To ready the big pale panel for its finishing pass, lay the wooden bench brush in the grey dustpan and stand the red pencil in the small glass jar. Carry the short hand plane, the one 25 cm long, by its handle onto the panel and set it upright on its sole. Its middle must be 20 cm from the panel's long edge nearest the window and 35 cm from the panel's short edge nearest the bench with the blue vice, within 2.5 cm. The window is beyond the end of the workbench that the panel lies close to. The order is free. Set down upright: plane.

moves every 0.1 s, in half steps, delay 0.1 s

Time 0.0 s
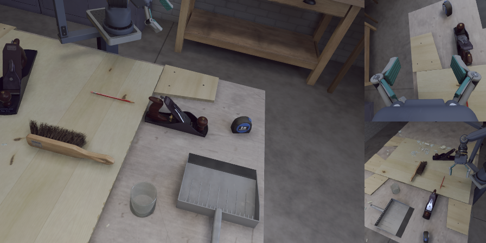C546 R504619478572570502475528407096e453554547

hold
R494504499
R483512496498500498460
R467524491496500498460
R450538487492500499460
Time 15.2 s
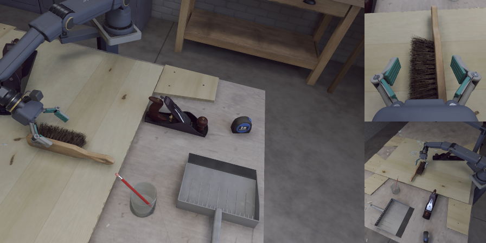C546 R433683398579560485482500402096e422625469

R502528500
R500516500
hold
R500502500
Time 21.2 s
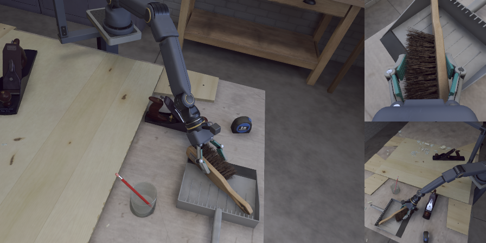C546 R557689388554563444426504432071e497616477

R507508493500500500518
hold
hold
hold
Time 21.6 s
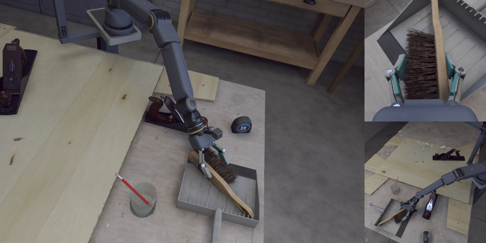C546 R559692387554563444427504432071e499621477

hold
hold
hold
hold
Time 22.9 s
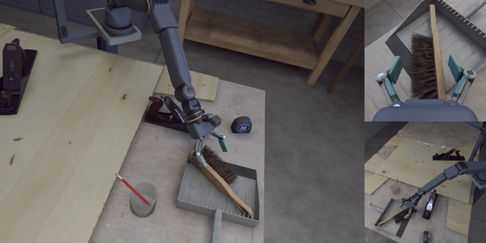C546 R556683390553562443425504434089e495608478

R498500502500500500473
R486484516500504498500e454472487
R470464537500508500500e412448481
R459452554500514500500e390444483
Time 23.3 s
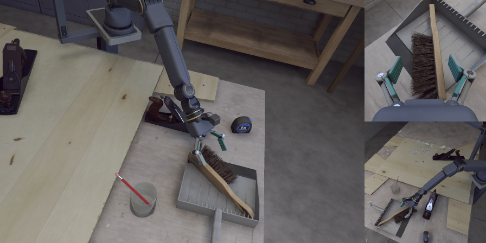C546 R555682392553562442424504435089e488606476

R451450571500518500500e397444496
R446452580498520500500e421440514
R444460582498524500500
R442466584498526500500
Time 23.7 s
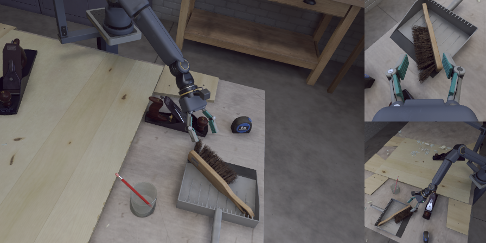C546 R544671406545562435416503445064e467593475

R438470585500528500500
R436476585500530500500
R436482585498534500500
R436488585498536502500
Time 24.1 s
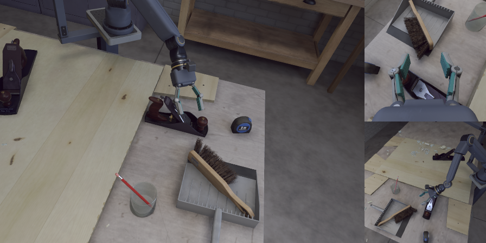C546 R533664422533560427408503461062e461580484

R436496583498536502500
R440506581498538502500
R443516574500540502500
R449524568500538502500
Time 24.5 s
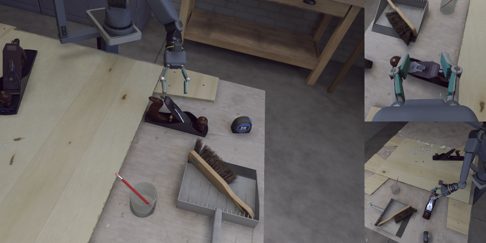C546 R518662443510558419401501489062e464572493

R456528557498534502500e537518488
R466526544498528502500e532522483
R479522528500520502500
R487514513500514502500
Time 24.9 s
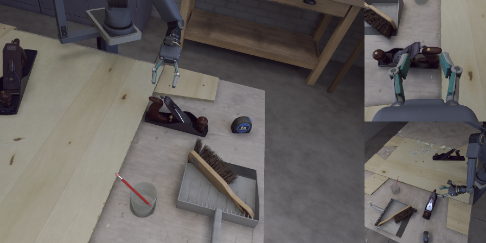C546 R509666456490557419401500512062e471574492

R494506505
hold
R500502500
hold
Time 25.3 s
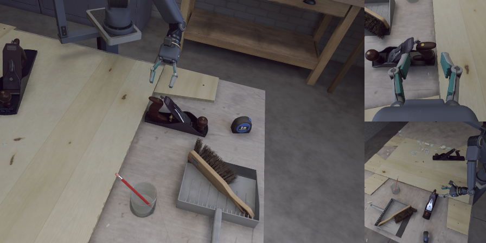C546 R507668458485557419402500518062e473576491

R500504498
R500514496
R499528490
R496544482
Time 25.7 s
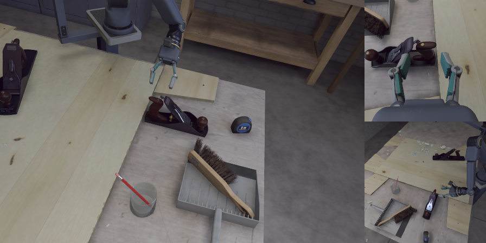C546 R507670457485557419402500518062e474577490

R495554474
R495558466
R492554459
R491544455
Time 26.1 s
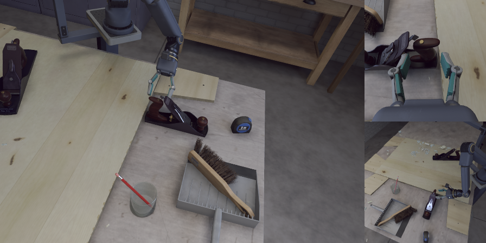C546 R506681452484557419402499519062e477586482

R492534459
R493526467
R495518474
R498510484
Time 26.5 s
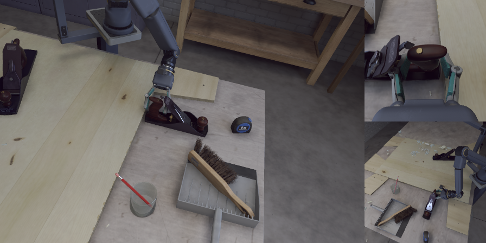C546 R504689443484557419402500519062e476593477

R499506492
hold
hold
R500498500500500498460
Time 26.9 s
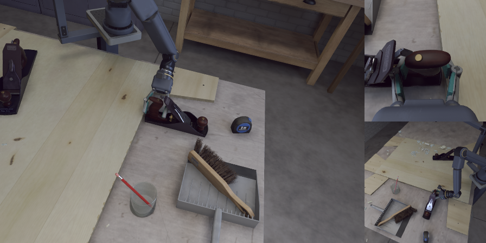C546 R504691440485557419402500519062e475594476

R500498500500500498460
R500500500500500500460
hold
hold
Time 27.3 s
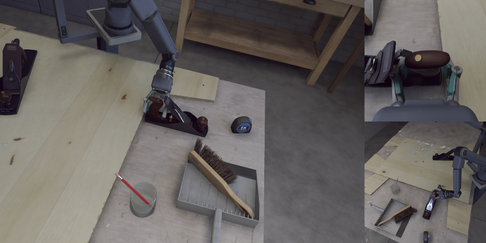C546 R504691440485557419402500519062e475594476

R500500500500500500460
R502500500500498500460
R504500500500498500490
R504500500500498498490
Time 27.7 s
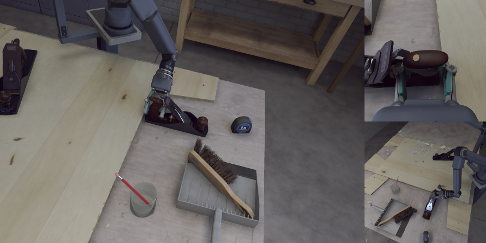C546 R503691440484557420402500519049e475594476

R504500500500498496490
hold
hold
hold
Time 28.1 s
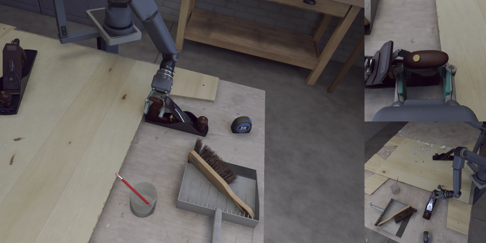C546 R503691440483557420402498519047e475594476

hold
R504490500e488494499
R504478502
R498458502498500496500
R488442503497506492500
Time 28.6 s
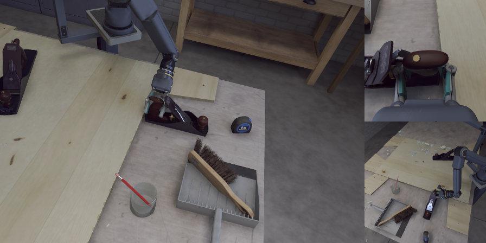C546 R503690440483558420402497518048e475593476

R467440507497514490500
R447438515497522490500
R426452522497530492500
R412466525497536490500
